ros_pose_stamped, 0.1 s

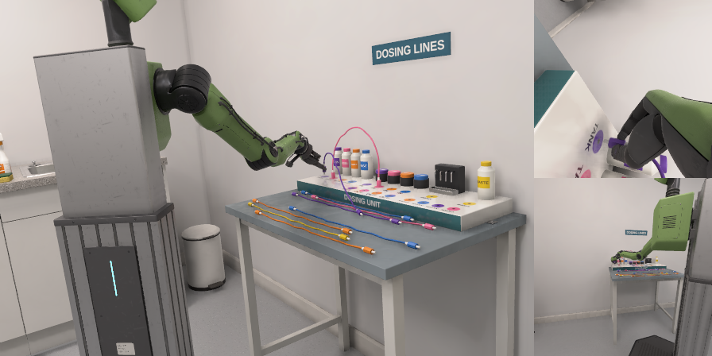R 719 -472 885, 28 -73 -62, 93 35 0, 2, tips 17 35 124, 16 58 125, 7 45 63, -10 43 56. Base. Camera -1098 -558 1220, 97 17 -19, 15 -98 -9
pose: {position: {x: 0.7190, y: -0.4723, z: 0.8849}, orientation: {x: 0.512, y: 0.741, z: -0.247, w: 0.358}}
gripper: {position: 0.0018}
thumb: {thumb_x: 0.0170, thumb_y: 0.0347, thumb_z: 0.1237}
index: {index_x: 0.0164, index_y: 0.0579, index_z: 0.1254}
middle: {middle_x: 0.0066, middle_y: 0.0451, middle_z: 0.0632}
ring: {ring_x: -0.0102, ring_y: 0.0428, ring_z: 0.0558}
base: {forward: 0.0000, left: 0.0000, turn_left: 0.000}

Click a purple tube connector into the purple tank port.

pose: {position: {x: 0.7183, y: -0.4740, z: 0.8816}, orientation: {x: 0.512, y: 0.741, z: -0.245, w: 0.359}}
gripper: {position: 0.0002}
thumb: {thumb_x: 0.0175, thumb_y: 0.0427, thumb_z: 0.1217}
index: {index_x: 0.0169, index_y: 0.0484, index_z: 0.1224}
middle: {middle_x: 0.0066, middle_y: 0.0451, middle_z: 0.0622}
ring: {ring_x: -0.0102, ring_y: 0.0427, ring_z: 0.0560}
base: {forward: -0.0001, left: 0.0000, turn_left: 0.000}
